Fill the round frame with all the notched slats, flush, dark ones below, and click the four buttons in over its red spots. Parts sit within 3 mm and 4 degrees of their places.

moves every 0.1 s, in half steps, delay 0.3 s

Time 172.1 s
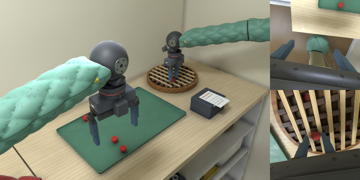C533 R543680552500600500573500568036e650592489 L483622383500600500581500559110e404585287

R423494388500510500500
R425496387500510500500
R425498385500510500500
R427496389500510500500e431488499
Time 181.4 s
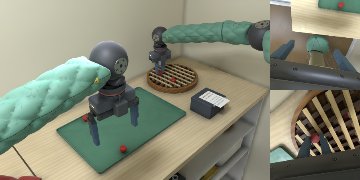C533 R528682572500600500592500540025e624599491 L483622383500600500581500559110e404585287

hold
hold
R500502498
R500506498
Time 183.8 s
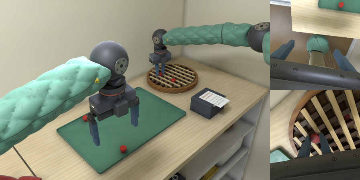C533 R528685572500600500592500540025e623601491 L483622383500600500581500559110e404585287

hold
hold
R501494496
hold
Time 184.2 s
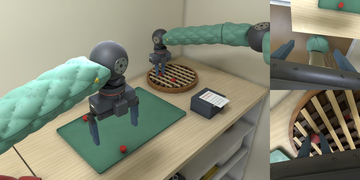C533 R528685572500600500592500540025e624601491 L483622383500600500581500559110e404585287

hold
hold
R501494496500500500511
hold
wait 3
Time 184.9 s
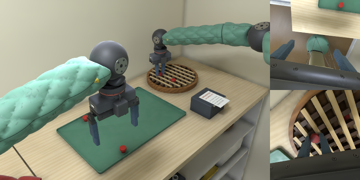C533 R528685572500600500592500540025e624601491 L483622383500600500581500559110e404585287

R502488498
R499472496
R481462479
R455464454500500500506
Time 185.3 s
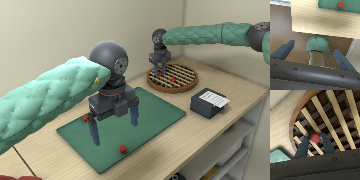C533 R528684572500600500592500540036e624601491 L483622383500600500581500559110e404585287

R430474430
R414488415
R405494408e431496491
R404496405
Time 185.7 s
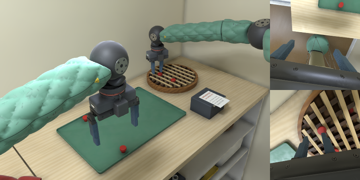C533 R522678566500600500592500540036e623597491 L483622383500600500581500559110e404585287

R406494406
R406498404
R406496406
R409498408e414508482
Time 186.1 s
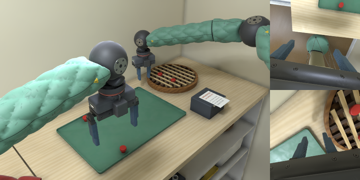C533 R503678548500600500592500540042e614594489 L483622383500600500581500559110e404585287

R409498410e408504477
R407498408
R406496406
R408496406
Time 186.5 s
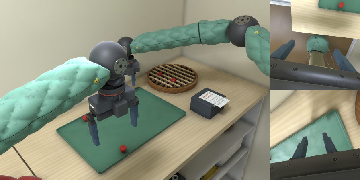C533 R481678527500600500592500540042e598591485 L483622383500600500581500559110e404585287

R409496410
R407498408
R409498408
R413498411e402518452
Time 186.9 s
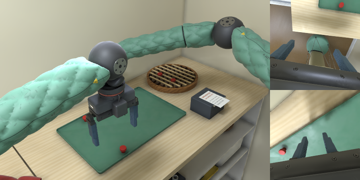C533 R463678510501600500592499540042e586591481 L483622383500600500581500559110e404585287

R423498423
R436500435
R458506457
R481510477
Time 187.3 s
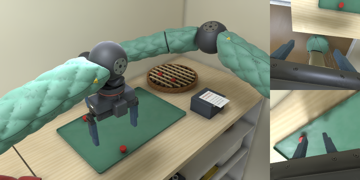C533 R442678490501600500592499540042e565592471 L483622383500600500581500559110e404585288

R497508493
hold
hold
hold
